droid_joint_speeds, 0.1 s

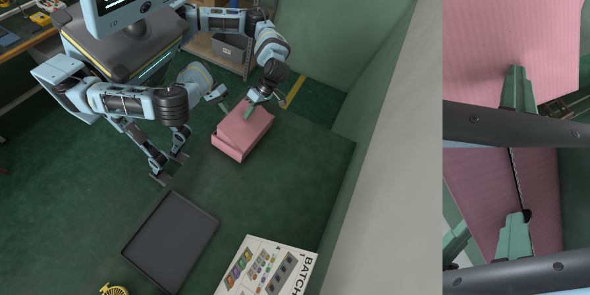R joints 130 -13 -109 107 -127 97 38, 439 104 873, 75 -7 -66, -65 6 -76, 0. L joints 121 37 -89 92 115 -78 36, 518 107 908, -19 -42 -89, -23 -86 46, 0. Torso joints 352. Base. Camera 723 -425 1596, -26 44 -86, 84 55 2

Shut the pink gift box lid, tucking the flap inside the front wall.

[0.00, 0.01, 0.00, 0.01, 0.00, 0.01, 0.00, 1.00, 0.00, 0.00, 0.00, 0.00, 0.00, 0.00, 0.00, 1.00, 0.000, 0.000, 0.000, 0.00]
